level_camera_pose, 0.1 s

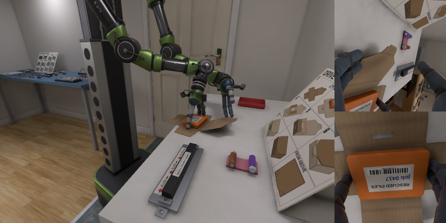R 127 339 704, 1 100 1, 56 -1 83, 126, tips 0 -73 145, 12 71 147, -12 71 147. L 265 260 658, -5 57 -82, -17 -81 -56, 91, tips 0 54 146, 12 -53 147, -12 -54 146. Base. Camera 355, -1 38 92, 100 2 0
R532585426501600501556499583126t500500500i500500500m500500500 L566565414495557418483419444091t500500500i500500500m500500500 B500500500

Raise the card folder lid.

R531587426500600501555499584111t500506503m500501500 L565563414494556417485418445076m500518501
